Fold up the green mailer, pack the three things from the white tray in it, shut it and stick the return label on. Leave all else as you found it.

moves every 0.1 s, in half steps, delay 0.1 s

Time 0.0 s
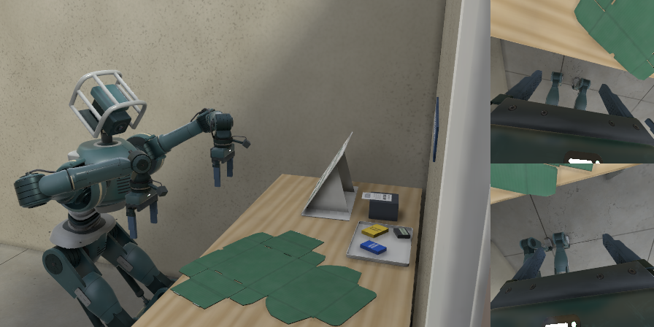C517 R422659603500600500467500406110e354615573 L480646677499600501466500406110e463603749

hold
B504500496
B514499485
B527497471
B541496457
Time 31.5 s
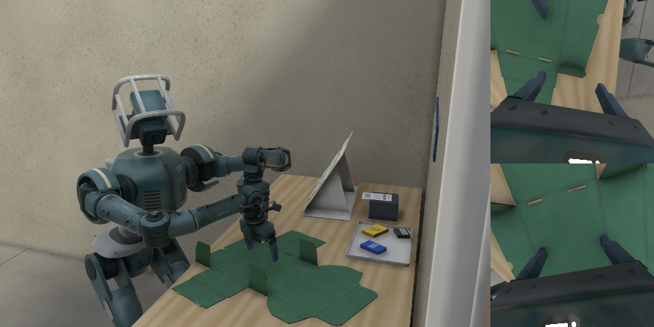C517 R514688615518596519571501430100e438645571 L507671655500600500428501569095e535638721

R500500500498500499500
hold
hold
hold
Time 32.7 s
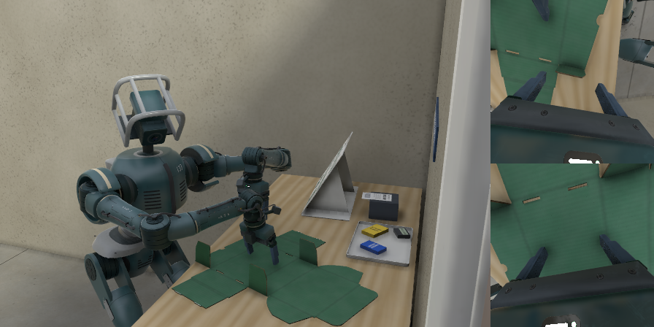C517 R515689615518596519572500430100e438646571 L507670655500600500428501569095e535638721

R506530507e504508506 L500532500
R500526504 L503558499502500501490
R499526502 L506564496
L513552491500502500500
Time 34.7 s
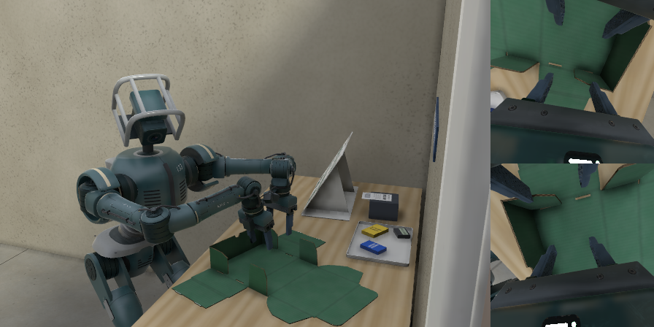C517 R512677619520596520571500430058e439641571 L528676634499600500428500569070e537640707

R436464563504500495500e487488485
R435492565502500496469e490500489
R456532543497502497500e494512493
R482562520494502495500
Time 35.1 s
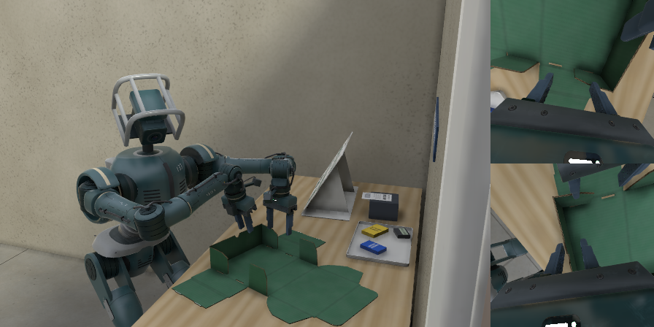C517 R499671631523595522571499430027e436638568 L528676634500600500428500570070e537640707

R497570503
R501560498499500497486
R501536498
hold
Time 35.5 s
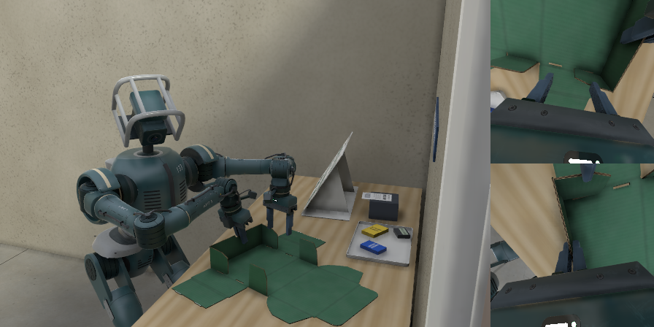C517 R499684632526595519571495429004e435643567 L528676634500600500428500570070e537640706

hold
R502510496499502502500 L503508499500500500525
L503494497
Re500500500 L504480495e501478498
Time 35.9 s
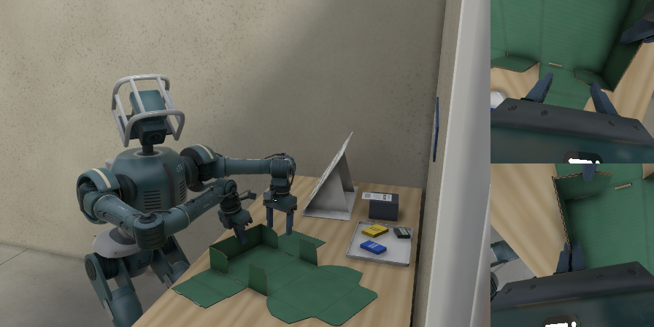C517 R498684633526595520571495430003e434644567 L528675634499600500428499569077e537640706

R503514497 L505468494e500468500
R503518497 L510468489e500472491
R504520495 L531482470e499482473
L555494448
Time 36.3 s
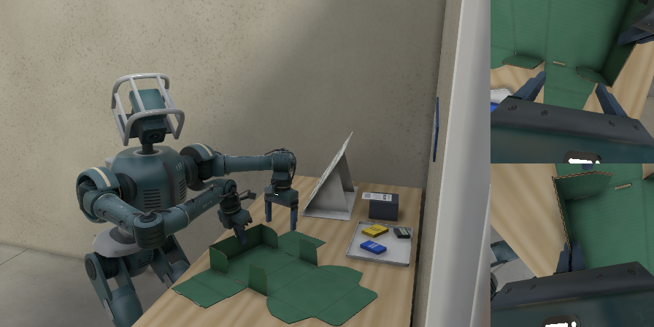C517 R498684633526595520571495430003e434643567 L530670632500600500428500570095e537635705

L576500427
L584502418
L574512431
L553520452
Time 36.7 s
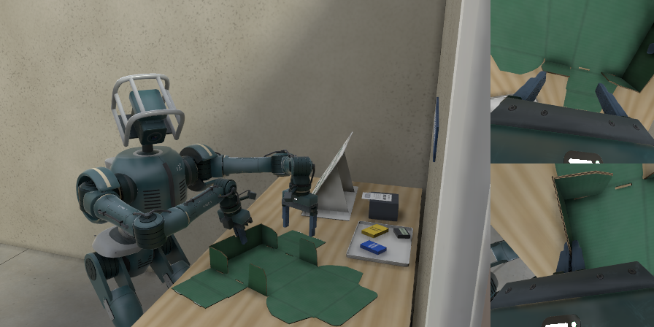C517 R498684633526595520571495430003e434644567 L545669618499600500428499570095e536633692

L530516474
L511508490
hold
hold
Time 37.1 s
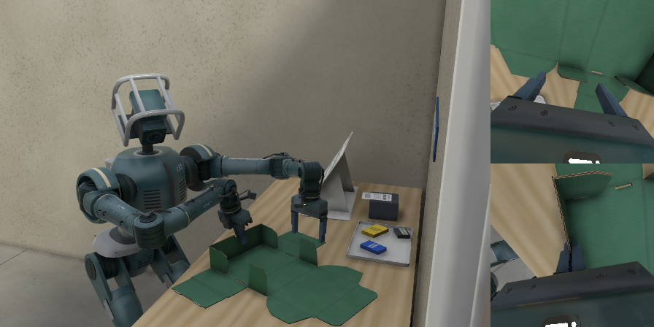C517 R498684633526595520571495430003e434644567 L550672613500600500428499570095e535634684

hold
hold
hold
L503504499
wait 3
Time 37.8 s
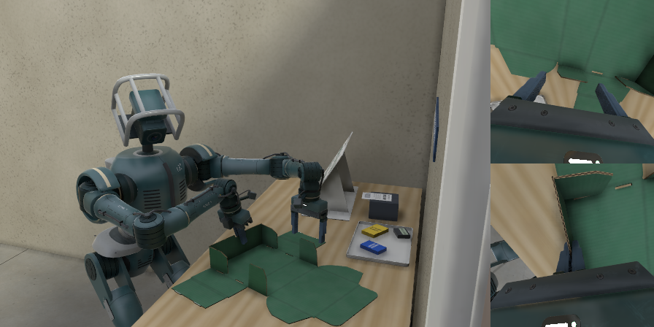C517 R498684633526595520571495430003e434644567 L550672613500600500428500570095e535634685

L503534497
L503562497500502500490
L499564506
L491536514
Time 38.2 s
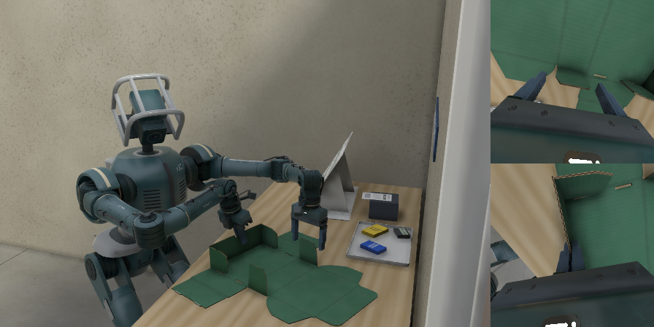C517 R498684633526595520571495430003e434644567 L550680613500600500429500570090e535637685

L485504517e506498525
L482478520e504486524
L475466526e504482528
L467468533502500501489
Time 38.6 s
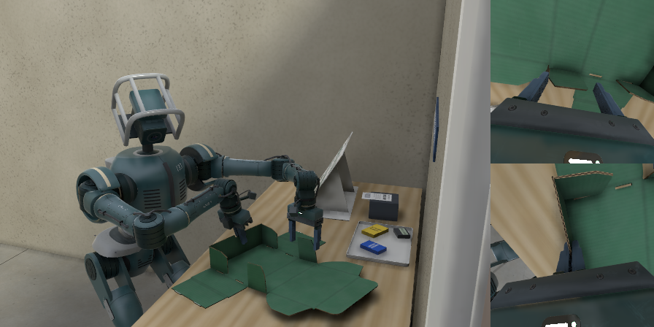C517 R498684633526595520571495430003e434644567 L547679617500600499429501570086e536638690

L459474541
L454486547503500503484
L452504551
L453518549
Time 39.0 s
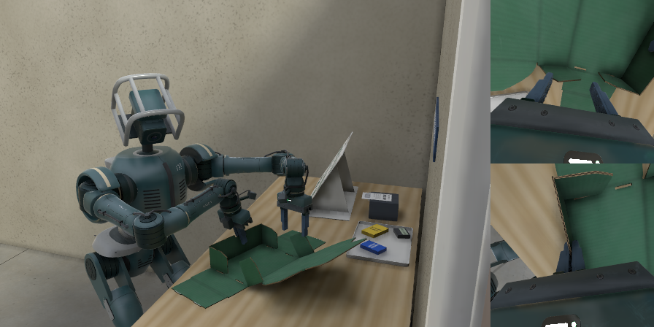C517 R498684633526595520571495430003e434644567 L539672624502600497429504570071e537635697

L458528542
L466534535506500505474
L475536526
L484534517506500507462
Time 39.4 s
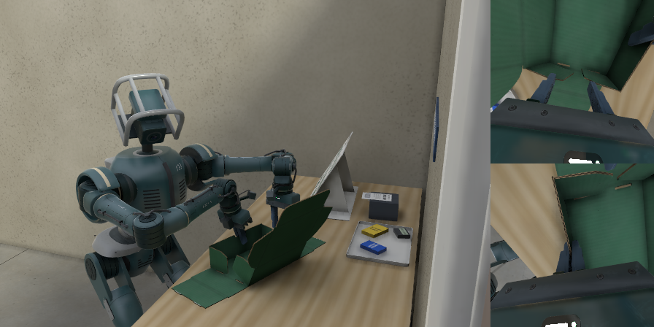C517 R498684633526595520571495430003e434644567 L531674632503600497428504570057e537637706

L492532507
R504520495499502502517 L497530503
R503520497499502502500 L501530498
L503530499
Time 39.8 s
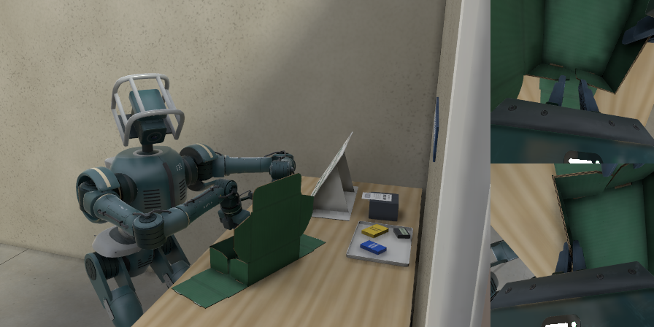C517 R498685632525595520571496430009e434644567 L529677634500600499428501570022e537638708

L503526499
R501494498
R501466498
R499434497501502503500
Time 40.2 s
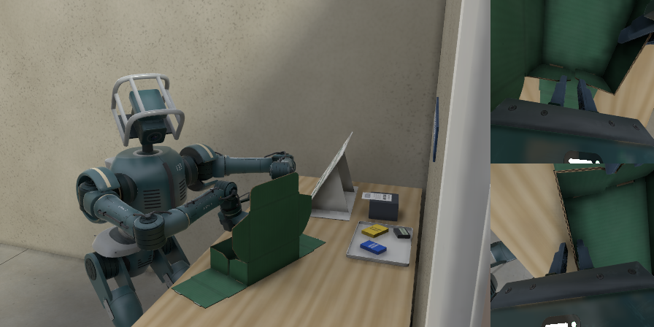C517 R498685632525595519571496429020e434645567 L529678634500600498428501570022e537639708

R491418485502510505500
R481422465503522508500
R463448432505538513500
R447478405505552518500
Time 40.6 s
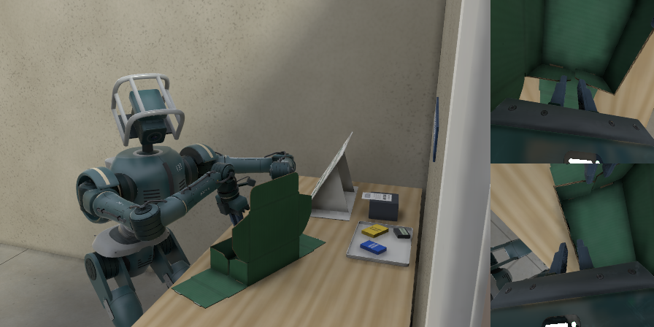C517 R495669627524595518563499422020e433637566 L529678634500600498428501570022e537639708

R440494391503560521500
R439496388503562521500e422492449
R439498388503562521500e420490454
R438502390502562521480e423490462
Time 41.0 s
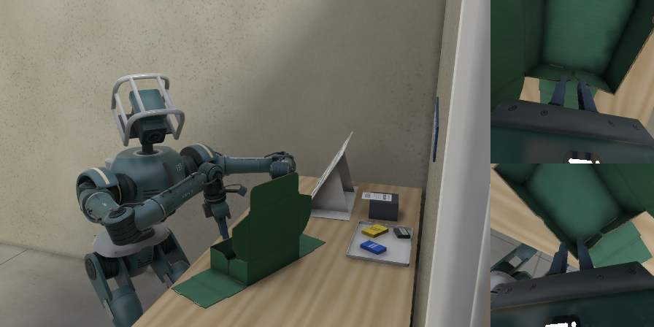C517 R482666605516598512524508403020e419635555 L529678634500600498428501570022e537639708

R441512394498562519500
R442518396492562516500
R443526399491564516500
R445528400489564515500
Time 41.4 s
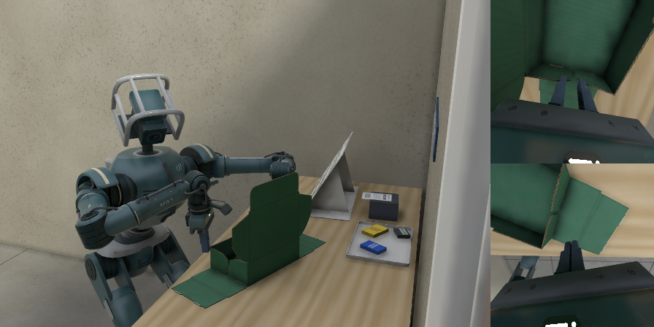C517 R469669583508600504478506403000e403634548 L529678634500600498428501570022e537639708

R445530400489564515500
R447534405489560515500
R458550423490548511500
R472568447494532508500e469520497
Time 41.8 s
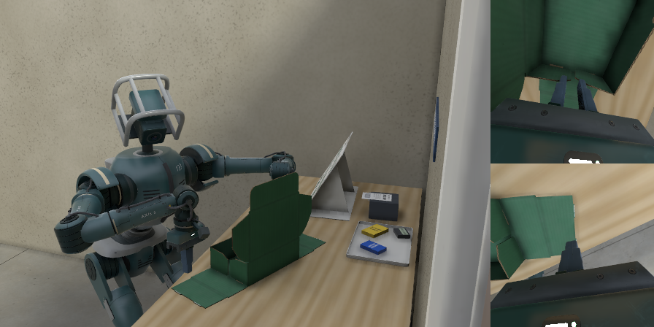C517 R458675563498600495438495422000e390636545 L529678634500600498428501570022e537639708

R488576474496516505500e483522499
R497574492 Le500500500
R503560499500500500500
R503542499
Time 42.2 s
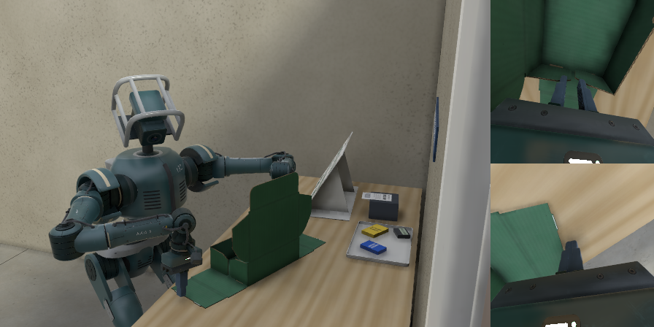C517 R455690558494600493430491429000e385641544 L529678634500600499428501570022e537639708

R503524499
hold
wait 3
R508506506 L503526499
R514506513 L503528499
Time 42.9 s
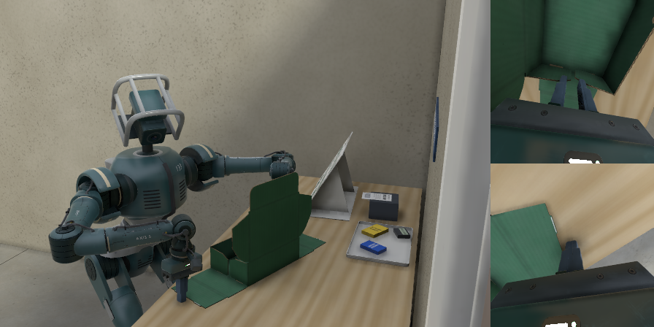C517 R455693558495600494430492429000e385642544 L529678634500600498428501570022e537638708

R517506516
R517504516
R512494512
R509480509
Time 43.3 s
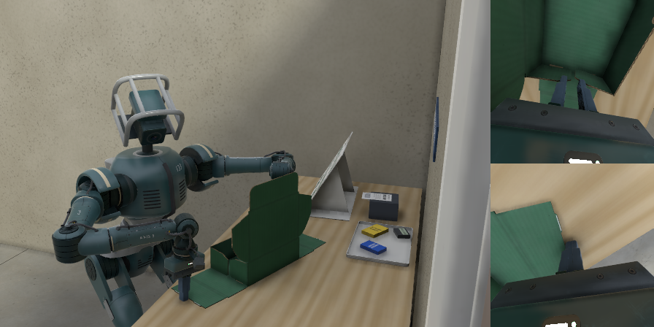C517 R457693560494600493430491429000e388643544 L529678634500600498428501570021e537638708

R510468507504500495500
R513462510509500491500
R519460516516498485500
R524460520521498479500
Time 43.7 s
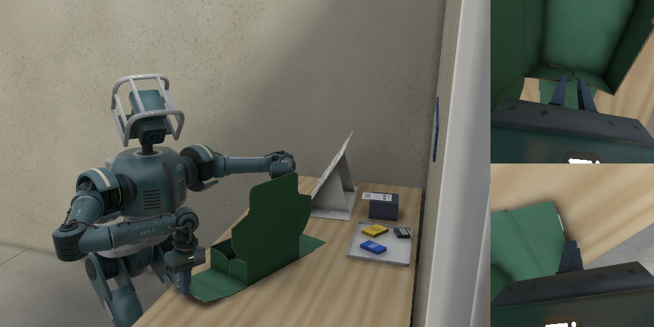C517 R457688561496600495429494430000e387641544 L529678634500600498428501570021e537638708

R528464524525500474500
R530468529525500474515
R537478535520498481500
R543486540512498488500
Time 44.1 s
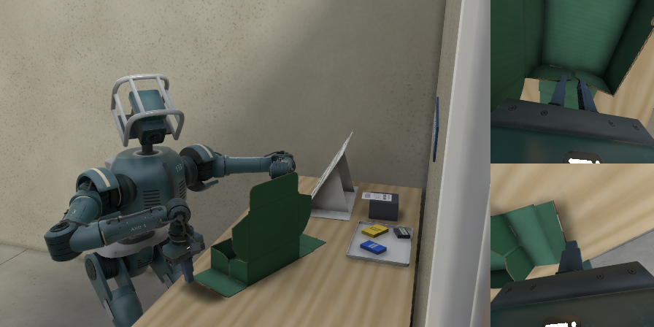C517 R461680565512599510430516430001e383641544 L529678634500600498428501570021e537638708

R541476536503500499500
R529462527495500506500
R517472515
R508490506497500503500
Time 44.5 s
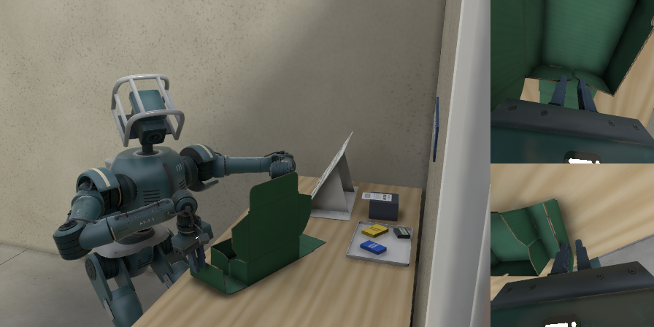C517 R468674572514598513431519430015e390639545 L529678634500600498428501570021e537638708

hold
hold
hold
R514484509495500506525
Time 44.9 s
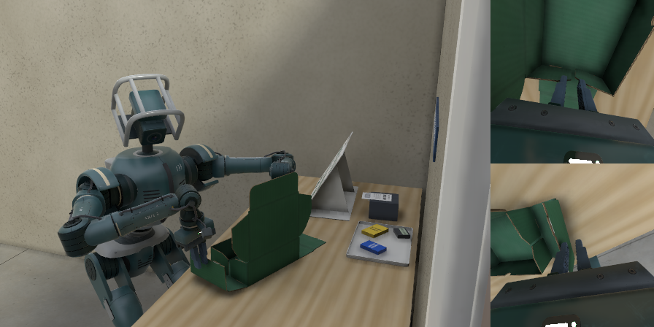C517 R468673572513598512431517430015e392638545 L529678634500600498428501570021e537638708

R527466519487500514540
R537460530484500515540
R542466537487500514540e575448528
R547482541490500511540e572456531
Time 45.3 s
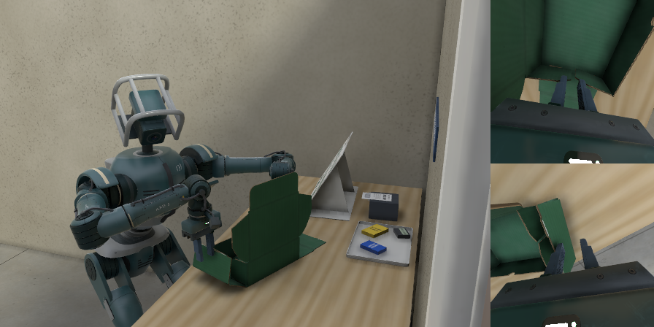C517 R472667576506600505430507429035e402633547 L529678633500600498428501570021e537638708

R550496545493500506539e565472532
R550512545
R548520544500500500519
R544530538
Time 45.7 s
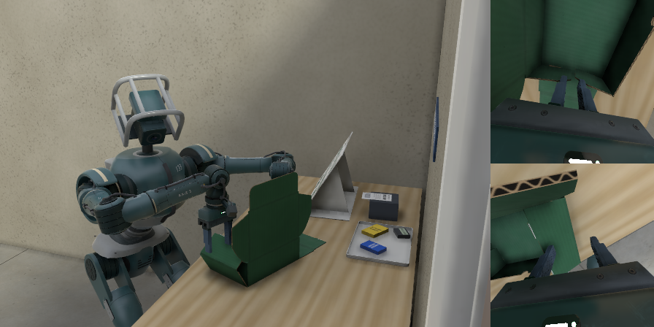C517 R481665586501600500430500429071e415627554 L529678634500600498428501570021e537639708

R538536533498500499500
R526540521495500496500
R514540509493500492497
R509532504491500491500
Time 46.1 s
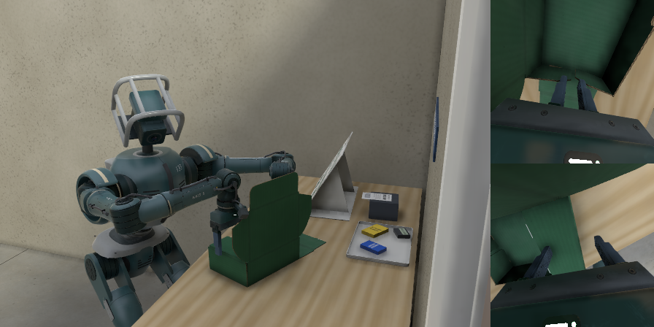C517 R489672593502600498430500429081e423629558 L529678633500600498428501570021e537638708

R511522505491500491497
R513514506492500490500
R511516505490500489497
R509522500483500485500
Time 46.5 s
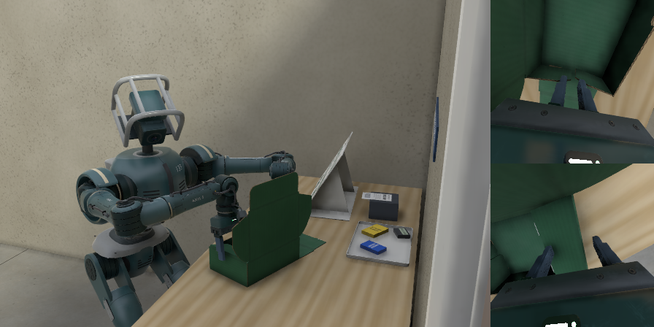C517 R490676594510599492430501429075e423631558 L529678633500600498428501570022e537638708

R505530494477500478497
R502532490476500476500
R501530489476500476497e490502493
R501528487475500478500e492500494
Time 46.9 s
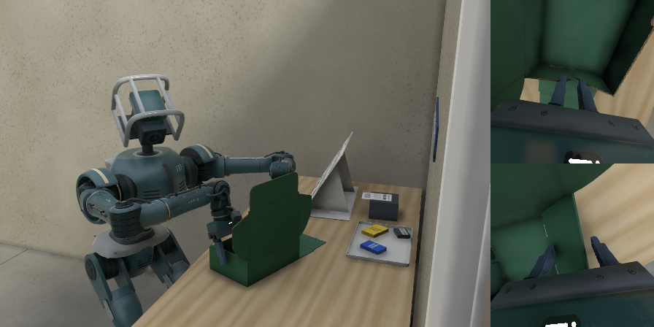C517 R491681593524595478430501429069e421632557 L529678634500600498428501570022e537638708

R498526486479500479497e490502493
R491524485484500486500
R487520485493498492497
R492512490
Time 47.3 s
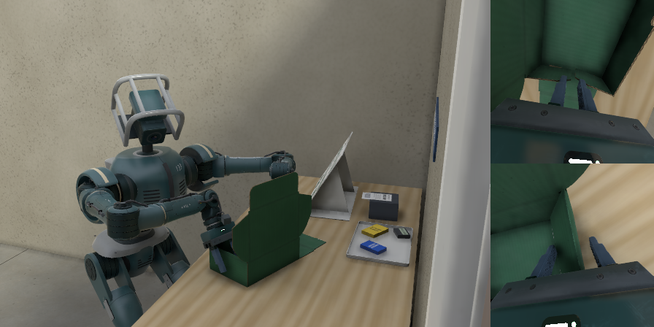C517 R490686591537585464430501429063e419632555 L529678634500600498428501570022e537638708

R498506495500500500497
hold
R501504498499500502497
hold
